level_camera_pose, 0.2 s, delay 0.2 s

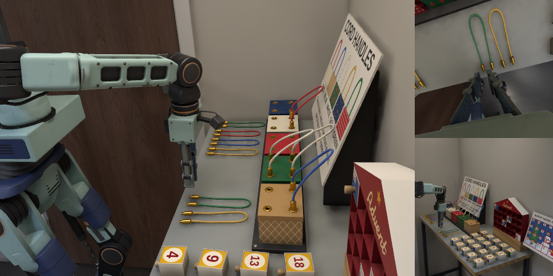R -97 514 803, -6 100 1, -19 0 -98, 21. Base. Camera 584, -5 45 89, 99 11 0
R476628451494600501481500402021 B500500500

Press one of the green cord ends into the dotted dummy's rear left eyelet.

R476630451494600502481501402021
